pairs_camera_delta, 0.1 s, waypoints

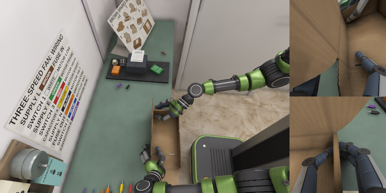R 64 88 905, -80 25 55, 7 -87 49, 5, tips 0 -13 144, 12 9 146, -12 9 147. L 18 241 793, -21 -55 81, 86 30 42, 39, tips 0 53 145, 12 -4 143, -12 -3 143. Base. Camera 1706, -4 -52 -85

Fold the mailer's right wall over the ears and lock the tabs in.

R: position x=+3 y=+2 z=-1 rotation rx=+0.0 ry=+0.0 rz=+1.6 grip=-5 thumb thumb_x=+0 thumb_y=+8 thumb_z=-3 index index_x=+0 index_y=-8 index_z=-3 middle middle_x=+0 middle_y=-10 middle_z=-4 | L: position x=-1 y=+4 z=+6 rotation rx=-0.6 ry=-1.1 rz=+0.5 grip=+13 thumb thumb_x=+0 thumb_y=+14 thumb_z=-2 index index_x=+0 index_y=+0 index_z=+0 middle middle_x=+0 middle_y=+0 middle_z=+1 | base forward=+0 left=+0 turn_left=+0.0
